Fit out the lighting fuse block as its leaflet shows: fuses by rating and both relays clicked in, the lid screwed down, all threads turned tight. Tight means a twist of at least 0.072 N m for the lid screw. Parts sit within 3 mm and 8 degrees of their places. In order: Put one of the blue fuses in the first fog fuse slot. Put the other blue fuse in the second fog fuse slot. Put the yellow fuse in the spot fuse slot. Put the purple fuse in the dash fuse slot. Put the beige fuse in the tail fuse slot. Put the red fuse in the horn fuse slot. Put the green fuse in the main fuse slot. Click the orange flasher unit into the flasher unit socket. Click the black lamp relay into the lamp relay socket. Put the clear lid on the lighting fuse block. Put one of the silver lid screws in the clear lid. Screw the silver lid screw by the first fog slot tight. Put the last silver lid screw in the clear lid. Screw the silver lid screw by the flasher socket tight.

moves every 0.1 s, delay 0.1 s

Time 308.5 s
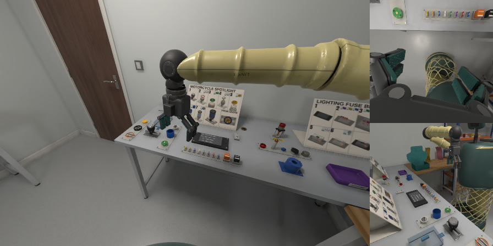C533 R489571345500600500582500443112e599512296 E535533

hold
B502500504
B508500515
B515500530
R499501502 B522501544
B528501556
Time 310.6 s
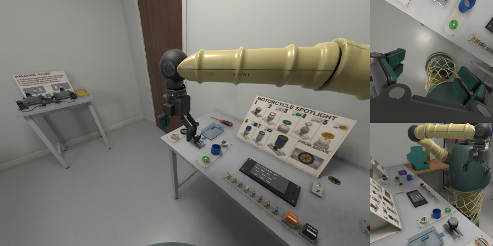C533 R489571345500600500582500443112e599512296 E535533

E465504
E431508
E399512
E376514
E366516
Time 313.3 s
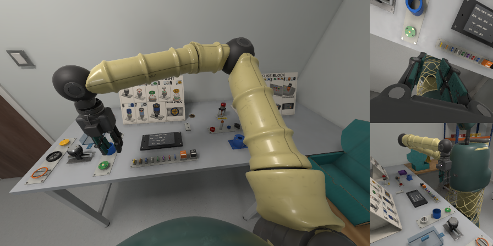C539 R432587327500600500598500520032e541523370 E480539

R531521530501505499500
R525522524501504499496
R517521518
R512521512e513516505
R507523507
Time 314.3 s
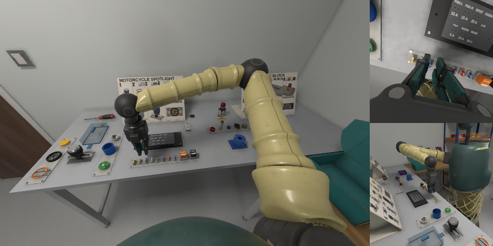C539 R447614343500600500599500514016e562539375 E480539

R500508500
hold
hold
hold
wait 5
R501509500
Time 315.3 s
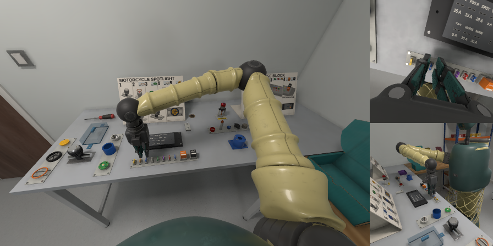C539 R447617343500600500599500514016e562541376 E480539

R502517500
R502519500
R500516500
R500508499
hold
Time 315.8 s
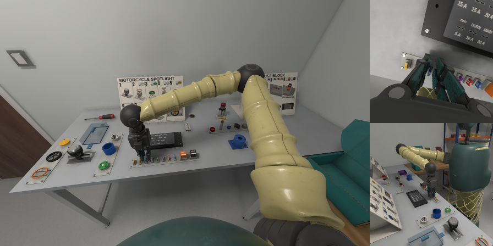C539 R448624343500600500599500514016e561545377 E480539

R500500500
R500500500500500500484
hold
hold
hold
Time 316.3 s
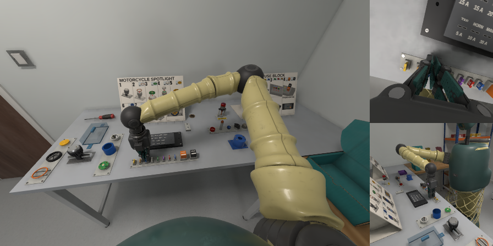C539 R448625343500600500599500514004e561545377 E480539

hold
hold
R500491500e501499499
R500481501500501500500e504495498
R500476504500506500500
R500477510500513500500
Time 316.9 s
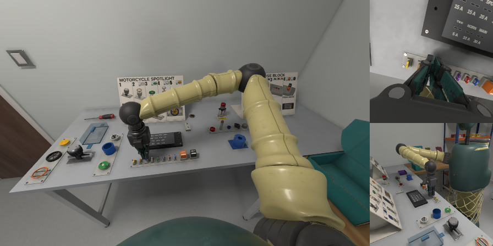C539 R448619343500600500599500512004e562544377 E480539

R501485519499524500500
R503494526500535500500
R504499529500539499500
R503500530500540500500
R502500530501540500500e507497498
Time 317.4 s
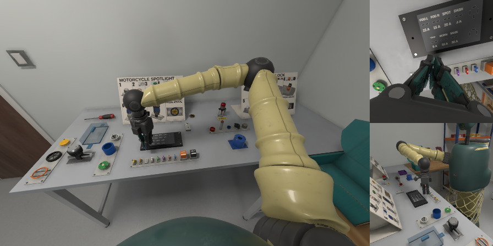C539 R450614356500600499590499456004e567538374 E480539

R503500530501541500500
R503500531501541500500
R503500530501539500500
R503502526500536500500
R502505521500530500500
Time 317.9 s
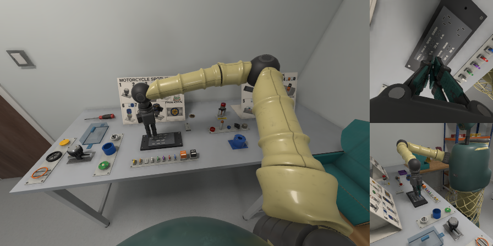C539 R451614372500600500534500406004e570536373 E480539

R501510512501517500500
R500513505501506500500e500508503
R500509501
hold
R500500499
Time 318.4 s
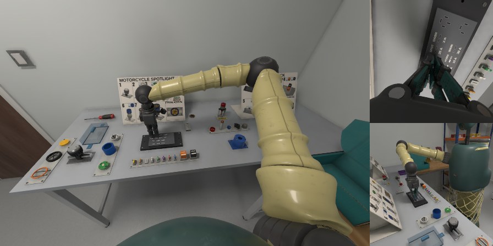C539 R452619377500600500512500401004e570537373 E480539

hold
R500500500
hold
hold
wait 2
R500501500500499500500
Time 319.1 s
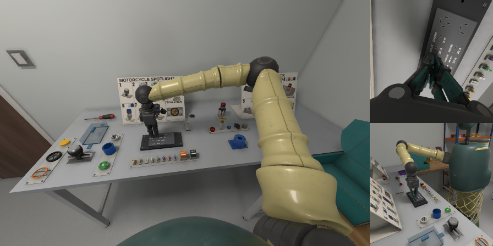C539 R452619377500600500512500401004e570537373 E480539

R501502500
R501502500500499500500
R500502500
R500504500
R500506500
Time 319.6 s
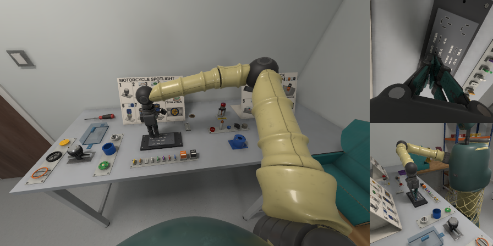C539 R452620377500600500514500401004e570538374 E480539

R500507500
R500507500
R500509500
R500509500
R500507500
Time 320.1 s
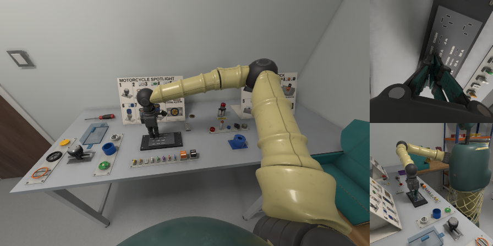C539 R452623377499600500514500401004e570539374 E480539

R500505500
R500502500
R500498500
R500497500
hold
hold
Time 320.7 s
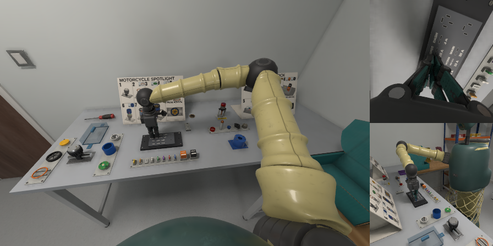C539 R452623377500600500514500401004e570539374 E480539

R500498500500500500514
R500498500500500500508
hold
hold
hold
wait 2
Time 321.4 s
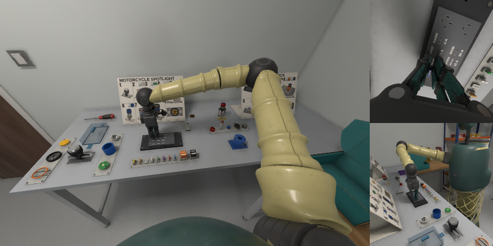C539 R452622377500600500514500401014e570539374 E480539

R500490499
R501481498500498500500
R508481491500487500500
R516487484500476500500
R522493479500468500500
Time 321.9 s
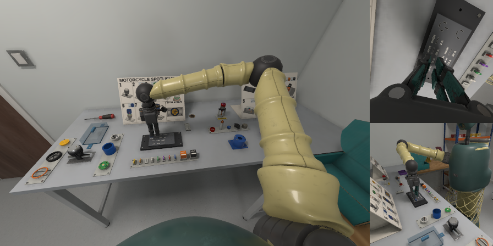C539 R455616375500600500527500404014e572536373 E480539

R525498476500464500500e526509496
R525500475500462500500e526511496
R526501475499462499500e525509495
R525500475499462499500e524509495
R525500474500462500500
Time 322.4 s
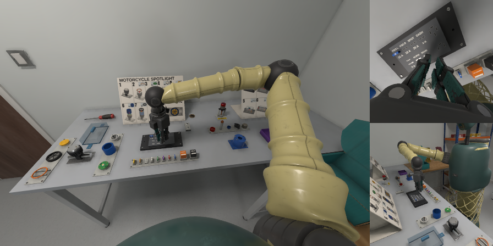C539 R469614361500600500583500444014e586539370 E480539

R525499475500462500500
R525501476499463499500
R521504480499469499500
R515508484499476499500
R508511491500487500500
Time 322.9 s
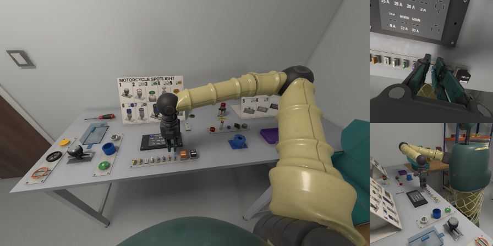C539 R481616349500600500600500506014e599543366 E480539

R502513497500496500500
R500509499e499507502
Re500504501
hold
hold
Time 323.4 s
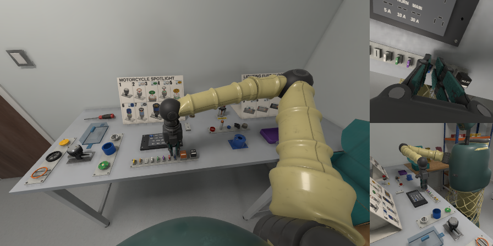C539 R483620347500600500599500514014e601546366 E480539

hold
hold
hold
R500505500
R500510499
R500511499
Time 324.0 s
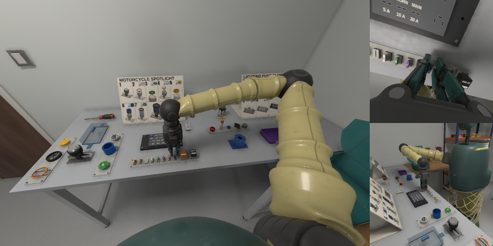C539 R483621347500600500599500513014e601547366 E480539

R500509499
hold
R500501500
R500500500500500500486
hold
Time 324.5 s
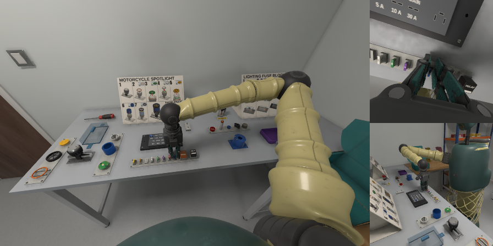C539 R483624347500600500599500514013e600548367 E480539

hold
hold
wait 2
R499490500
R499481501500501500500
R496477504500506500500
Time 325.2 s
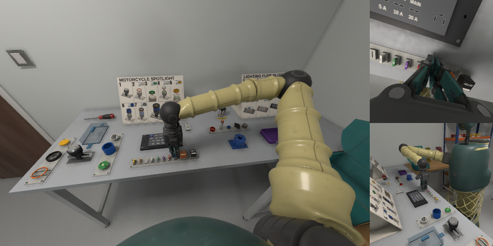C539 R483621347500600500599500513004e600547366 E480539

R492479509500513499500e494492501
R485487518500525499500e488492504
R481496524500535500500e483492505
R479499526500539500500e481493506
R478499527501540500500
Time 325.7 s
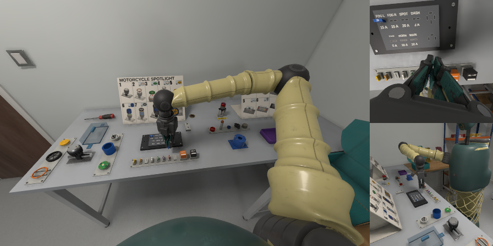C539 R476614356501600500595499469004e596543367 E480539

R478500527501540500500
R478500526501540501500
R478500527501540501500
R479500527501539500500e479495505
R481503523501535500500
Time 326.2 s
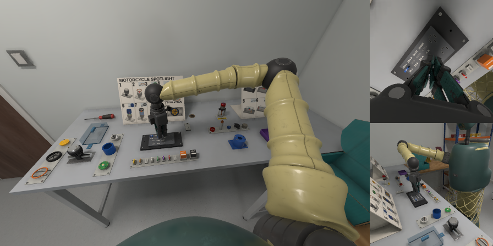C539 R464614371500600499547499412004e584538370 E480539

R485507519501529500500
R491510511501517500500
R497513504
R500510500
R500503499
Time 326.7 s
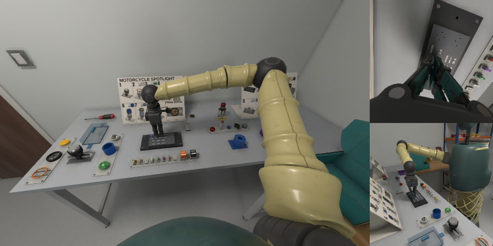C539 R459620378501600500513500401004e576538372 E480539

hold
hold
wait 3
R499501500
R499502500
R500504500
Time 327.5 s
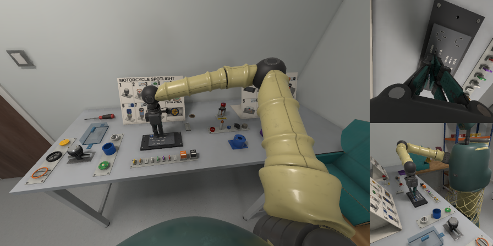C539 R459620378500600500514500401004e576538372 E480539

R500505499500500501500
R500507500
R500508500
R500509500
R500509500
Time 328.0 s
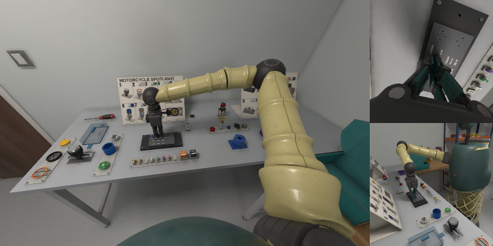C539 R458622378499600500514500401004e577539373 E480539

R500507500
R500506500
R500502500
R500498500
hold
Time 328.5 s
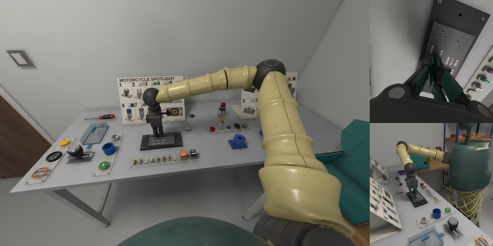C539 R459622378499600500514500401004e577540373 E480539

R500498500
hold
hold
R500498500500500500514
R500499500500500500508
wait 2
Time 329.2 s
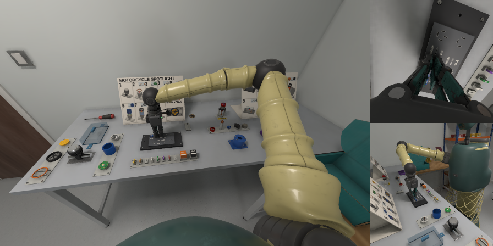C539 R459622378500600500514500401014e576539373 E480539

hold
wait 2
R499490499
R498480497500498500500
R493481489500487500500e495495499
R487488480500476500500e489499502
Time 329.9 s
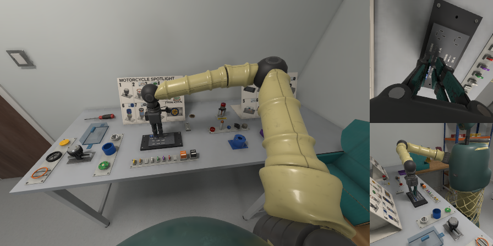C539 R458617377499600500518500402014e576537372 E480539

R482495473500468500500e483501504
R480498469500463499500e479502505
R480499468500462500500e477504505
R480500469500462500500e477504505
R480500468499463500500
